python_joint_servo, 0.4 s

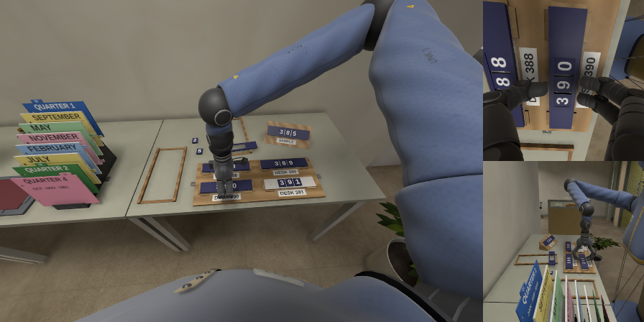R joints 106 12 -108 129 -69 3 21, 486 66 33, -1 1 -100, -100 -8 0, 46, tips 0 -35 159, 15 33 160, -15 33 160. Torso joints 575. Base. Head 1 50. Camera 134 -2 607, 64 1 -76, 1 -100 0
arm.servo_j([1.845, 0.208, -1.879, 2.259, -1.204, 0.051, 0.365])
arm.gripper.move(0.046)
arm.move_thumb(0.000, -0.035, 0.159)
arm.move_index(0.015, 0.033, 0.160)
arm.move_middle(-0.015, 0.033, 0.160)
torso.move(0.575)
base.move(0.000, 0.000, 0.000)
head.move(0.011, 0.866)

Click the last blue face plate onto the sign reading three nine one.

arm.servo_j([1.880, 0.258, -1.864, 2.185, -1.220, 0.124, 0.220])
arm.gripper.move(0.048)
arm.move_thumb(0.000, -0.036, 0.159)
arm.move_index(0.015, 0.034, 0.160)
arm.move_middle(-0.015, 0.034, 0.160)
